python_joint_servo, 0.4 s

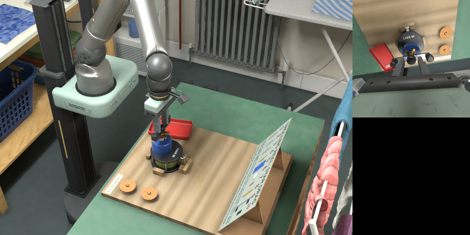R joints -8 27 -51 100 23 64 135, 463 -256 180, 0 0 -100, -9 -100 0, 36. Torso joints 527. Camera 992 -1269 1190, -32 69 -65, 91 42 -1
arm.servo_j([-0.139, 0.469, -0.896, 1.740, 0.400, 1.125, 2.354])
arm.gripper.move(0.036)
torso.move(0.527)

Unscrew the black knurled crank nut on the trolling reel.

arm.servo_j([-0.136, 0.476, -0.891, 1.751, 0.407, 1.109, 2.348])
